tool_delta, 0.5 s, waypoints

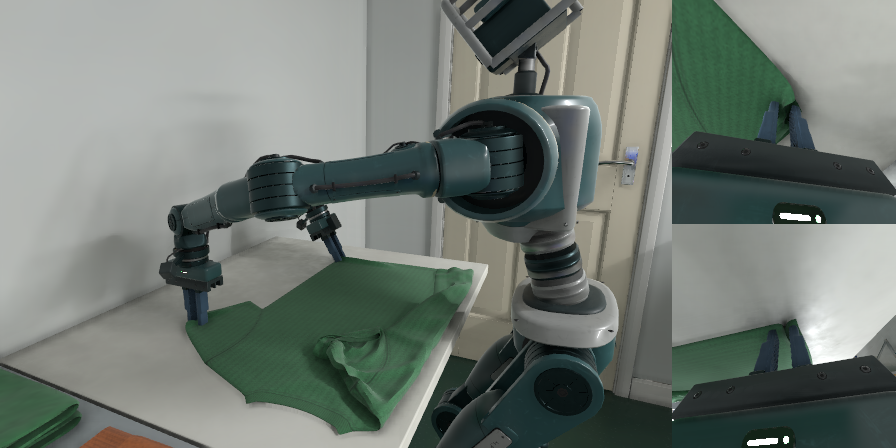R 5 409 1236, 44 87 -21, 44 -1 90, 16. L -291 411 851, 0 100 0, -90 0 44, 17. Base. Camera 1226, 0 24 97, 100 1 0

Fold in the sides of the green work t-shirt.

R501493501500499500490 L501493502500500501489 B500500500
